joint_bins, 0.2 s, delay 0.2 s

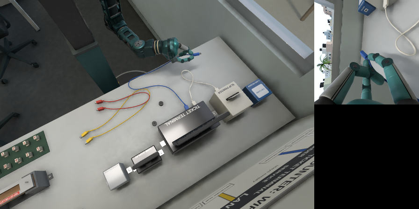R joints 85 -22 125 95 -49 108, 301 -283 121, 80 -40 -46, -31 39 -87, 15, tips 0 29 105, 11 6 155, -5 3 148. Torso joints 635. Base. Camera -76 -677 798, 15 34 -93, 87 -50 -5

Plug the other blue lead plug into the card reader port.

109 125 129 136 171 128 1 128 128 128 128 128 128 128 128 128 128 128 128 128
